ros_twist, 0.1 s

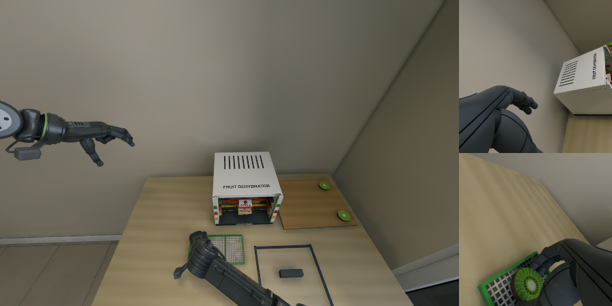R 369 114 18, 0 0 -100, 93 36 0, 42, tips 13 11 105, 20 65 106, 5 66 105, -8 35 50, -18 34 46. L 482 297 422, 14 -15 -98, -68 70 -21, 77, tips 13 6 104, 20 -84 105, 5 -84 105, -8 -33 55, -18 -33 50. Base. Camera 136 0 718, 74 -3 -67, -4 -100 0

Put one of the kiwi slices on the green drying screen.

right_twist: {linear: {x: 0.000, y: 0.000, z: 0.000}, angular: {x: 0.00, y: 0.00, z: 0.00}}
right_gripper: {position: 0.027}
right_thumb: {thumb_x: 0.000, thumb_y: 0.000, thumb_z: 0.000}
right_index: {index_x: 0.000, index_y: 0.000, index_z: 0.000}
right_middle: {middle_x: 0.000, middle_y: 0.000, middle_z: 0.000}
right_ring: {ring_x: 0.000, ring_y: 0.000, ring_z: 0.000}
right_little: {little_x: 0.000, little_y: 0.000, little_z: 0.000}
left_twist: {linear: {x: 0.000, y: 0.000, z: 0.000}, angular: {x: 0.00, y: 0.00, z: 0.00}}
left_gripper: {position: 0.077}
left_thumb: {thumb_x: 0.000, thumb_y: 0.000, thumb_z: 0.000}
left_index: {index_x: 0.000, index_y: 0.000, index_z: 0.000}
left_middle: {middle_x: 0.000, middle_y: 0.000, middle_z: 0.000}
left_ring: {ring_x: 0.000, ring_y: 0.000, ring_z: 0.000}
left_little: {little_x: 0.000, little_y: 0.000, little_z: 0.000}
cmd_vel: {linear: {x: 0.000, y: 0.000}, angular: {z: 0.00}}
